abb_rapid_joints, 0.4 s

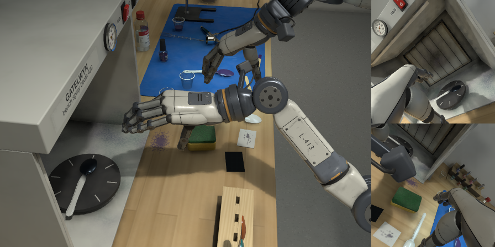R joints 93 23 -78 91 -121 88 -115, 531 -30 127, 0 0 -100, 100 0 0, 96, tips 15 -12 123, 21 106 124, 4 106 125, -13 107 122, -28 104 102. L joints 49 16 -22 89 -2 -65 30, 664 179 136, 57 9 -82, -81 -11 -57, 96, tips 15 12 123, 21 -103 125, 4 -106 125, -13 -107 121, -28 -102 103. Torso joints 430. Camera 527 693 623, 12 -74 -66, -99 -15 -1
T_ROB_R: MoveAbsJ [92.9,23.2,-77.9,91.2,-121.1,88.2,-114.8], vmax, fine, tool0;
T_ROB_R: g_MoveTo 96.0;
T_ROB_R: Set_thumb [14.9,-12.0,123.1];
T_ROB_R: Set_index [21.1,105.6,124.2];
T_ROB_R: Set_middle [3.9,106.3,125.3];
T_ROB_R: Set_ring [-12.6,106.7,121.6];
T_ROB_R: Set_little [-28.2,104.3,102.2];
T_ROB_L: MoveAbsJ [49.3,15.9,-22.1,88.6,-2.1,-65.3,29.6], vmax, fine, tool0;
T_ROB_L: g_MoveTo 96.0;
T_ROB_L: Set_thumb [15.3,12.1,123.1];
T_ROB_L: Set_index [21.0,-103.1,125.1];
T_ROB_L: Set_middle [3.6,-106.5,125.2];
T_ROB_L: Set_ring [-12.8,-106.9,121.5];
T_ROB_L: Set_little [-28.0,-102.4,103.3];
Set_torso [430.3];

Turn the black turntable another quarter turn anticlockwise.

Stop;
